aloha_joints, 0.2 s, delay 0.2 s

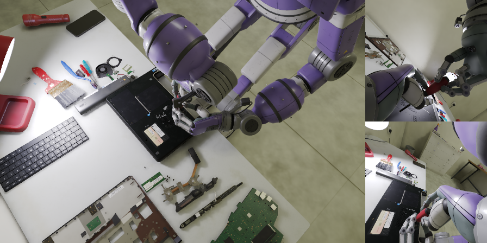R joints 107 -9 -102 84 85 -113 -151, 361 69 157, 3 2 -100, -33 -94 -3, 9, tips 13 35 123, 24 62 125, 2 58 123, -10 41 59. L joints 10 15 -9 93 139 -40 -49, 367 63 106, 21 -98 -2, -98 -21 -5, 8, tips 16 -30 125, 21 -53 125, 4 -54 125, -10 -35 99. Torso joints 229. Base. Camera 655 340 788, -35 -30 -89, -76 65 8
[0.172, 0.269, -0.155, 1.628, 2.427, -0.704, -0.853, 0.09, 0.016, -0.030, 0.125, 0.021, -0.053, 0.125, 0.004, -0.054, 0.125, -0.010, -0.035, 0.099, 1.873, -0.162, -1.775, 1.466, 1.489, -1.965, -2.642, 0.10, 0.013, 0.035, 0.123, 0.024, 0.062, 0.125, 0.002, 0.058, 0.123, -0.010, 0.041, 0.059, 0.229, 0.000, 0.000, 0.000]

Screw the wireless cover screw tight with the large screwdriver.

[0.172, 0.270, -0.155, 1.629, 2.427, -0.704, -0.852, 0.09, 0.016, -0.030, 0.124, 0.020, -0.054, 0.126, 0.004, -0.054, 0.124, -0.010, -0.035, 0.099, 1.865, -0.159, -1.776, 1.462, 1.487, -1.956, -2.641, 0.00, 0.019, 0.061, 0.112, 0.021, 0.044, 0.119, 0.005, 0.048, 0.119, -0.010, 0.042, 0.057, 0.228, 0.000, 0.000, 0.000]
